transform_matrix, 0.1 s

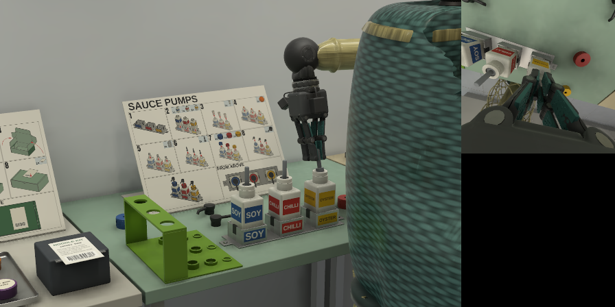R 564 -103 168, -23 0 -97, 1 -100 0, 8. Camera -858 918 660, 84 -47 -27, -49 -87 -1
matrix: 0.972 0.009 -0.234 0.564 0.009 -1.000 0.000 -0.103 -0.234 -0.003 -0.972 0.168; gripper: 0.008

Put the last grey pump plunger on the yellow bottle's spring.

matrix: 0.993 0.010 -0.118 0.559 0.010 -1.000 0.003 -0.103 -0.118 -0.004 -0.993 0.170; gripper: 0.000
